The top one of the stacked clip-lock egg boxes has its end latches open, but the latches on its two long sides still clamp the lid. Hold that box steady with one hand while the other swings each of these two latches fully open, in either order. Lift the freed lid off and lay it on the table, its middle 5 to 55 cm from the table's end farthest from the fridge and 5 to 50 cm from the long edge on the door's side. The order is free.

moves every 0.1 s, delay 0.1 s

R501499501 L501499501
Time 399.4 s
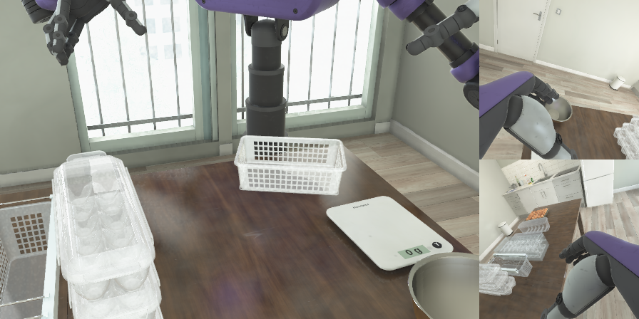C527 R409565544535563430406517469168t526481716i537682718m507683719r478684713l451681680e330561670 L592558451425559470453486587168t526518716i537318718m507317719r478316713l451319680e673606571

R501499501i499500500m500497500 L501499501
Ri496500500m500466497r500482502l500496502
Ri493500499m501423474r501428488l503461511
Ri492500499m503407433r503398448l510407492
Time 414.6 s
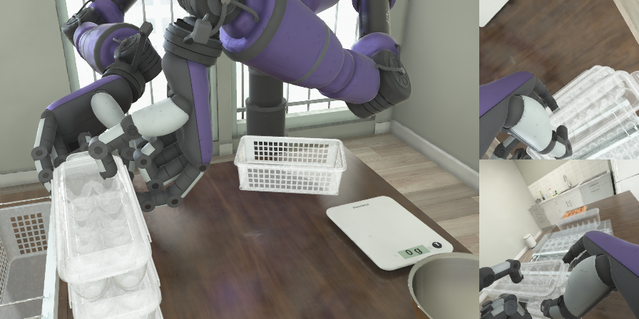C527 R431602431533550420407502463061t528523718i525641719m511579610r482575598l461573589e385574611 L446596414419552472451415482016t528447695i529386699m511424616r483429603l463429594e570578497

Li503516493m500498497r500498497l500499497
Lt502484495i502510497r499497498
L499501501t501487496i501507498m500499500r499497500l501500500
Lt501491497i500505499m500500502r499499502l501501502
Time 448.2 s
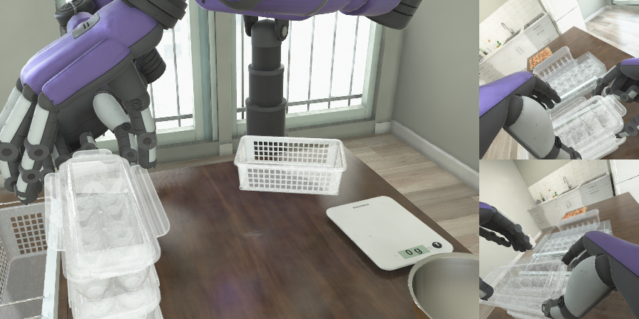C527 R432602431532550419407500464060t526524718i526642719m511579610r482575598l461573589e382566609 L442580403498600506593500536137t527500718i537335719m507339719r478334712l451333687e569528484

R500498502 L501499503t500495500i500505500m500505500r500506500l500502501
Lt500494500m500505500r500505500l500505502
Lt500494500i500504500m500505500r500505500l501505502
R501499501 L501498501t499495500i500505500m500505500r500505500l500503501
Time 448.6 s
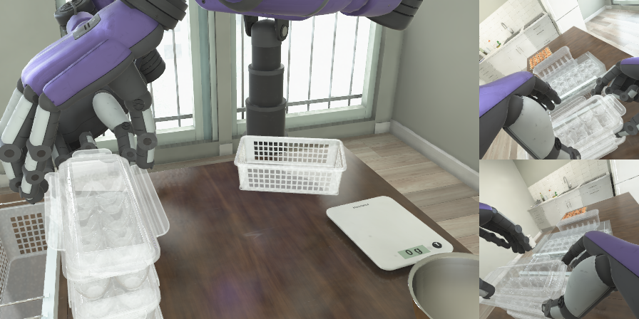C527 R431602432532550419407500464060t526524718i526642719m511579610r482575598l461573589e381566609 L442580403498600506593500536126t527495717i537340719m507345719r478340713l451339689e569528484

Lt499494500m500505500r500505500l500506501
Lt500494500i500504500m500505500r500505500l500505501
L501498502t500495500i500505500m500505500r500505500l500503500
Lt500495500m500505500r500505500l499497498
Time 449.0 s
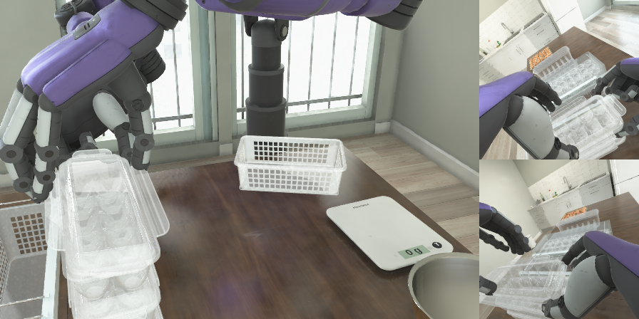C527 R431602432532550419407500464060t526524718i526642719m511579610r482575598l461573589e381566609 L442580403498600506593500536113t526488717i536345719m507352719r478347713l453352693e569528484

Lt500495500i500505500m500505500r500505500
Lt500495500i500505500m500505500r500505500l498494497
Lt500495500i500505500m500505500r500505500
Lt500495500i500505500m500505500r500505500
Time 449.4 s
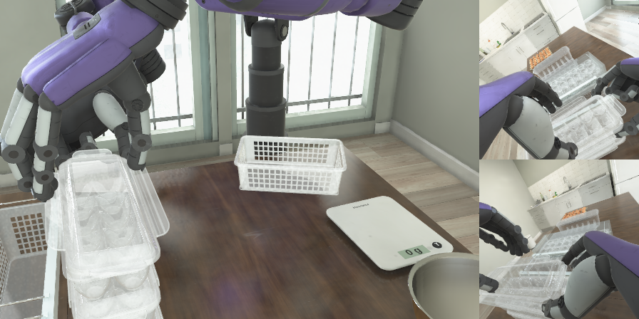C527 R431602432532550419407500464060t526524718i526642719m511579610r482575598l461573589e382566609 L442580403498600506593500536100t526482717i536352719m507358719r478353713l452350693e569528484

Lt500495500i500505500m500505500r500505500l500503499
Lt500496500i500505500m500505500r500505500l500506500
Lt500496500i500505500m500505500r500505500l500506500
Lt500496500i500505500m500505500r500505500l500506500
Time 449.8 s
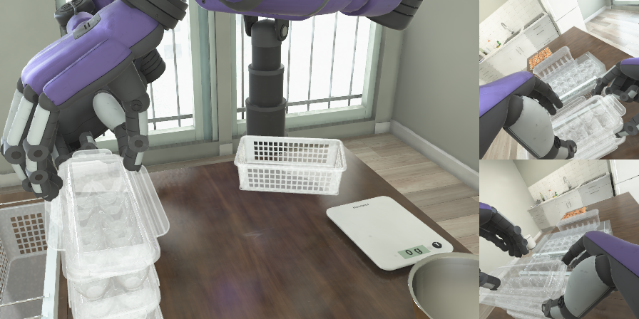C527 R431602432532550419407500464060t526524718i526642719m511579610r482575598l461573589e382566609 L442580403498600506593500536089t526476717i536358719m508364719r478360713l452353691e569528484

Lt500496500i500505500m499505500r500505500l500506500
Lt500496500i500505500m499505500r500505500l500506500
Lt500496500i500505500m500505500r500505500l500506500
Lt500496500i500505500m500505500r500505500l500506500
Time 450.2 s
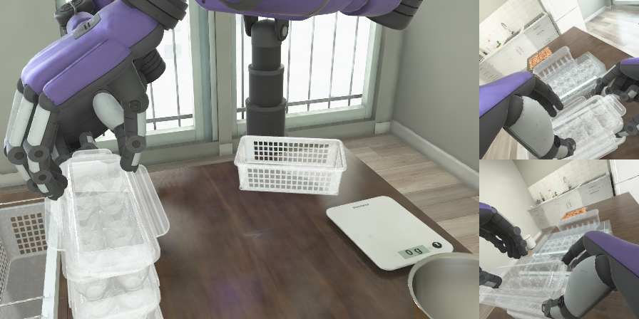C527 R431602432532550419407500464060t526524718i526642719m511579610r482575598l461573589e382566609 L442580403498600506593500536077t526471717i536365720m507371719r478366713l452361691e569528484

Lt500496500i501505500m500505500r500505500l500506500
Lt500496500i501505500m500505500r500505500l500506500
Lt500496500i500505500m500505500r500505500l500506500
Lt500496500i500505500m500505500r500505500l500506500
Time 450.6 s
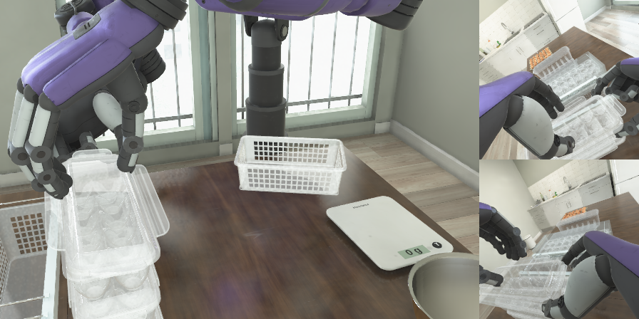C527 R431602432532550419407500464060t526524718i526642719m511579610r482575598l461573589e382566609 L442580403498600506593500536066t526467717i537371720m507377719r478373713l452369691e569528484

Lt500496500i500505500m500505500r500505500l500505500
Lt500496500i500505500m500505500r500505500l500505500
Lt500496500i500505500m500505500r500505500l500505500
Lt500496500i500505500m500505500r500505500l500505500
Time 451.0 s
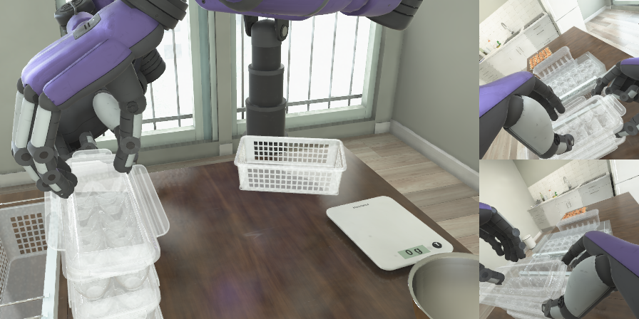C527 R431602432532550419407500464060t526524718i526642719m511579610r482575598l461573589e382566609 L442580403498600506593500536055t527462717i537378720m507384719r478379713l451376691e569528484

Lt500496500i500505500m500505500r500505500l500505500
Lt500495500i500505500m500505500r500505500l500505500
Lt500495500i500505500m500505500r500505500l500505500
Lt500495500i500505500m500505500r500505500l501505500
